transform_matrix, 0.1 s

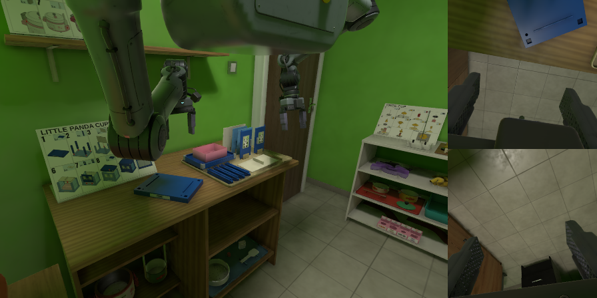R 218 -543 267, -26 8 -96, -28 -96 0, 94. L 387 -64 285, 0 0 -100, 0 -100 0, 94. Base. Camera -296 349 500, 69 -64 -33, -67 -74 2
right matrix: 0.923 -0.281 -0.262 0.218 -0.271 -0.960 0.078 -0.543 -0.274 -0.001 -0.962 0.267; gripper: 0.094
left matrix: 1.000 0.000 0.000 0.387 0.000 -1.000 0.000 -0.064 0.000 0.000 -1.000 0.285; gripper: 0.094
base: 0.000 0.000 0.000

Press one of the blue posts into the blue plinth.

right matrix: 0.923 -0.282 -0.263 0.218 -0.272 -0.959 0.077 -0.543 -0.274 0.000 -0.962 0.267
left matrix: 1.000 -0.001 0.000 0.387 -0.001 -1.000 0.000 -0.064 0.000 0.000 -1.000 0.285
base: 0.000 0.000 0.002
